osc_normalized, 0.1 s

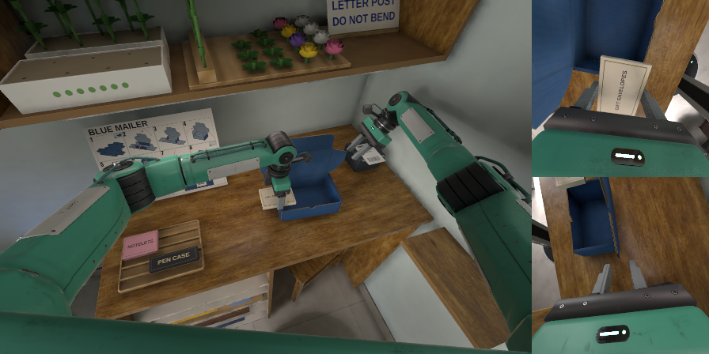R 770 -268 161, -14 53 -84, 97 25 0, 33. L 595 -2 114, -1 0 -100, -96 -27 1, 77. Base. Camera 135 4 744, 65 4 -76, 7 -100 0

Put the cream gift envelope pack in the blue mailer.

[0.001, -0.002, -0.001, 0.000, 0.000, 0.000, 0.39, 0.067, -0.136, -0.007, 0.004, -0.002, -0.007, -0.34, 0.000, 0.000, 0.000]
